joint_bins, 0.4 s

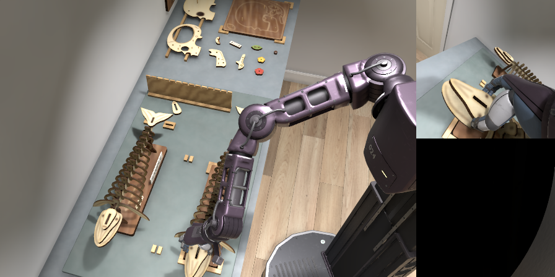R joints 72 7 -114 66 50 -64 110, 555 -4 166, -11 8 -99, 87 -47 -13, 52, tips 12 7 104, 20 71 105, 5 73 105, -9 35 47, -18 35 43. Torso joints 907. Base. Camera 618 405 1289, -13 -57 -81, -98 21 0

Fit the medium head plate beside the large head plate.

128 127 127 130 125 125 132 119 128 128 128 128 128 128 128 128 128 128 128 128 128 128 128 128 128 128 128
